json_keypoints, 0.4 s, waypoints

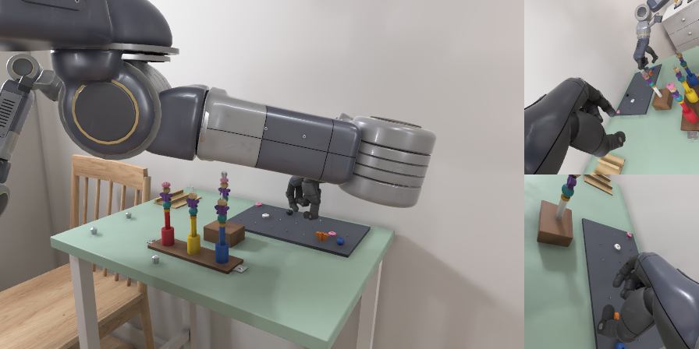R 544 -238 76, 1 2 -100, 54 84 2, 17, tips 17 24 106, 17 69 108, 6 43 74, -10 40 66, -22 39 60. L 399 183 242, 25 -36 -90, -51 74 -44, 14, tips 15 -27 125, 15 -68 126, 6 -44 74, -10 -40 66, -22 -39 60. Base. Camera -215 -558 391, 84 47 -26, 49 -87 2
{"right": {"points": [543.2, -240.3, 196.0, 534.0, -253.2, 75.6, 553.9, -222.4, 76.4], "thumb": [16.8, 24.4, 106.1], "index": [17.1, 68.8, 107.5], "middle": [6.4, 43.4, 73.7], "ring": [-9.8, 40.4, 65.9], "little": [-21.5, 38.8, 59.6]}, "left": {"points": [369.1, 226.2, 350.0, 390.7, 196.0, 234.7, 408.1, 170.8, 249.6], "thumb": [15.2, -26.6, 124.7], "index": [15.1, -67.7, 125.5], "middle": [6.2, -43.6, 73.7], "ring": [-9.8, -40.1, 66.2], "little": [-21.6, -39.0, 59.7]}, "base": [0.0, 0.0, 0.000]}

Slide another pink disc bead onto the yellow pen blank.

{"right": {"points": [626.3, -293.0, 146.1, 621.7, -308.1, 25.7, 633.4, -273.2, 26.5], "thumb": [17.4, 23.9, 106.4], "index": [17.0, 69.8, 107.1], "middle": [6.4, 43.3, 73.2], "ring": [-9.8, 40.5, 66.1], "little": [-21.3, 38.8, 59.6]}, "left": {"points": [369.2, 226.3, 350.1, 390.8, 195.9, 234.8, 408.1, 170.9, 249.6], "thumb": [15.4, -26.6, 124.7], "index": [14.9, -67.3, 125.4], "middle": [6.1, -43.0, 73.8], "ring": [-9.8, -39.9, 65.9], "little": [-21.5, -39.0, 59.8]}}
